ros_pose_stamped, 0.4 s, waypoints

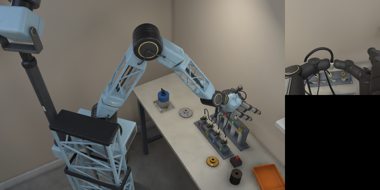R 465 -639 354, 64 -55 -54, -73 -65 -20, 6, tips 0 -17 157, 30 98 175, 0 12 159, -30 95 176. Base. Camera -743 -604 1523, 65 31 -70, 36 -93 -7
pose: {position: {x: 0.4653, y: -0.6394, z: 0.3541}, orientation: {x: 0.779, y: -0.403, z: 0.467, w: 0.112}}
gripper: {position: 0.0058}
thumb: {thumb_x: 0.0000, thumb_y: -0.0173, thumb_z: 0.1570}
index: {index_x: 0.0303, index_y: 0.0981, index_z: 0.1755}
middle: {middle_x: 0.0000, middle_y: 0.0118, middle_z: 0.1593}
ring: {ring_x: -0.0303, ring_y: 0.0952, ring_z: 0.1757}
base: {forward: 0.0000, left: 0.0000, turn_left: 0.000}

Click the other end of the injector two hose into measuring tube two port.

pose: {position: {x: 0.4859, y: -0.6886, z: 0.2837}, orientation: {x: 0.787, y: -0.265, z: 0.531, w: 0.168}}
gripper: {position: 0.0000}
thumb: {thumb_x: 0.0000, thumb_y: -0.0018, thumb_z: 0.1476}
index: {index_x: 0.0303, index_y: 0.0980, index_z: 0.1755}
middle: {middle_x: 0.0000, middle_y: -0.0139, middle_z: 0.1422}
ring: {ring_x: -0.0303, ring_y: 0.0953, ring_z: 0.1757}
